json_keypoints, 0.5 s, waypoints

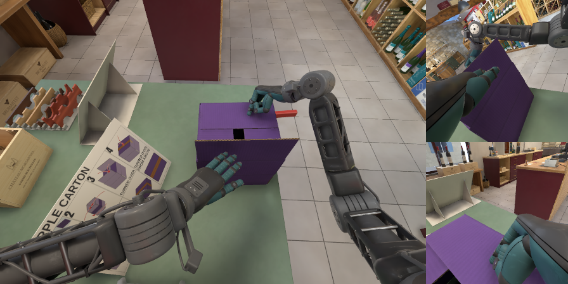R 567 -332 246, -3 56 -83, 100 -3 -6, 0, tips 21 43 80, 18 44 123, 6 43 74, -10 40 67. L 350 -88 282, 8 -16 -98, -44 88 -18, 29, tips 56 -104 75, 27 -143 96, 4 -153 101, -18 -145 97. Base. Head -25 58. Camera 223 -29 755, 48 -22 -85, -42 -91 0
{"right": {"points": [571.0, -399.7, 345.5, 557.0, -331.8, 247.1, 577.0, -332.4, 245.8], "thumb": [20.7, 43.4, 80.4], "index": [17.8, 44.1, 123.2], "middle": [6.1, 43.1, 74.1], "ring": [-10.0, 39.8, 66.6]}, "left": {"points": [340.5, -69.5, 400.0, 339.2, -66.5, 277.6, 360.9, -110.1, 286.3], "thumb": [56.0, -103.6, 74.8], "index": [26.8, -143.0, 96.4], "middle": [3.9, -153.3, 101.5], "ring": [-17.6, -144.9, 97.3]}, "base": [0.0, 0.0, 0.000], "head": [-0.437, 1.014]}

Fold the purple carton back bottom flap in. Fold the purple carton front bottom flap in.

{"right": {"points": [568.7, -399.2, 336.0, 553.6, -331.8, 237.4, 573.5, -332.4, 236.0], "thumb": [21.0, 44.8, 80.4], "index": [14.8, 56.2, 126.2], "middle": [6.0, 43.1, 74.0], "ring": [-10.0, 40.2, 65.9]}, "left": {"points": [324.3, -90.7, 402.3, 322.5, -87.0, 279.8, 347.5, -128.9, 288.1], "thumb": [55.4, -104.1, 74.5], "middle": [3.9, -153.0, 102.0], "ring": [-17.3, -144.4, 97.7]}, "base": [0.0, -0.1, 0.000]}
